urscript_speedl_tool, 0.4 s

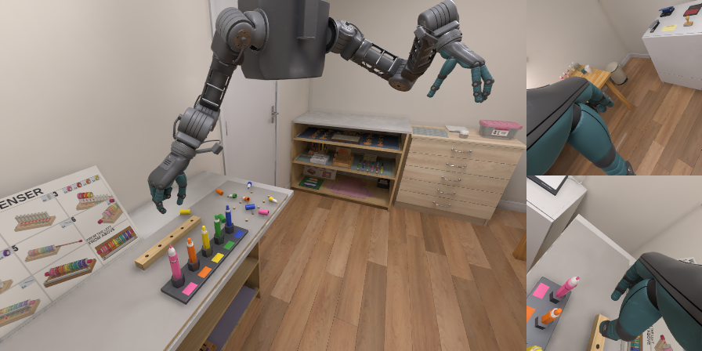R -250 342 537, -12 99 10, -59 1 -81, 21, tips 15 22 125, 15 71 125, 6 44 74, -10 40 66. L 539 93 702, 0 100 0, -56 0 83, 96, tips 15 12 123, 21 -106 124, 4 -106 125, -13 -107 122. Base. Camera 570, -1 43 90, 100 1 0

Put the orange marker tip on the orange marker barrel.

speedl(in_tool([-0.092, -0.059, 0.008, -0.02, 1.00, 0.12]), a=5) # right
rq_move(200) # right
set_thumb([0.000, 0.000, 0.000]) # right
set_index([0.000, 0.000, 0.000]) # right
set_middle([0.000, 0.000, 0.000]) # right
set_ring([0.000, 0.000, 0.000]) # right
speedl(in_tool([0.000, 0.000, 0.000, 0.00, 0.00, 0.00]), a=5) # left
rq_move(0) # left
set_thumb([0.000, 0.000, 0.000]) # left
set_index([0.000, 0.000, 0.000]) # left
set_middle([0.000, 0.000, 0.000]) # left
set_ring([0.000, 0.000, 0.000]) # left
set_base([0.000, 0.000, 0.000])
